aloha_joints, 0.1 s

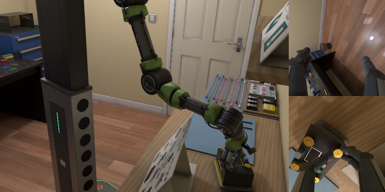R joints 93 20 68 39 -83 96, 126 -737 951, 0 0 -100, -98 20 1, 15, tips 0 -16 144, 12 17 146, -12 16 146. L joints 81 -1 88 0 -83 -46, 216 647 918, 54 41 -74, -62 -40 -67, 126, tips 0 75 145, 12 -74 147, -12 -74 147. Torso joints 822. Base. Camera -751 -1027 1620, 69 59 -41, 66 -75 3
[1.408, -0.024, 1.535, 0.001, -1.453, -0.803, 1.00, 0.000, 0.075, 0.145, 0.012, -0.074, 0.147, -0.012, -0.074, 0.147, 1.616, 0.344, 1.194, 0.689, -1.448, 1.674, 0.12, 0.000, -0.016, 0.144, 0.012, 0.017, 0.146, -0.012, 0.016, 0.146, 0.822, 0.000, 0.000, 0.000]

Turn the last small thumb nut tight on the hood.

[1.408, -0.023, 1.533, 0.002, -1.452, -0.803, 1.00, 0.000, 0.075, 0.145, 0.012, -0.074, 0.147, -0.012, -0.074, 0.147, 1.590, 0.247, 1.333, 0.582, -1.172, 2.111, 0.00, 0.000, -0.009, 0.141, 0.012, 0.011, 0.144, -0.012, 0.010, 0.144, 0.822, 0.000, 0.000, 0.000]
